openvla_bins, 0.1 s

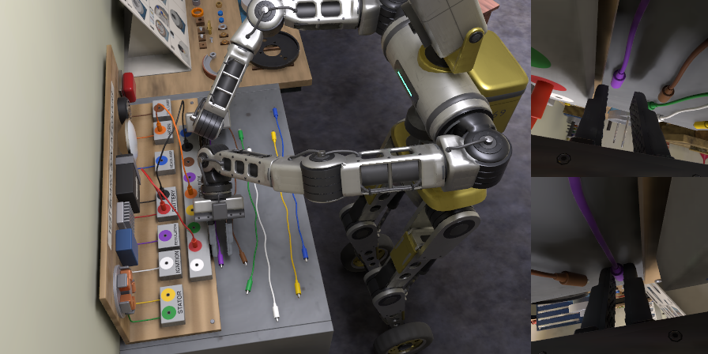R -156 -164 1561, -10 -19 98, -99 12 -8, 10. L -98 166 1298, 8 99 10, 99 -9 14, 23. Base. Camera 1174, -1 -59 -81

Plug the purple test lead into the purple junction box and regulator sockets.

128 128 128 128 128 128 1 129 130 130 127 126 129 53 128 128 128
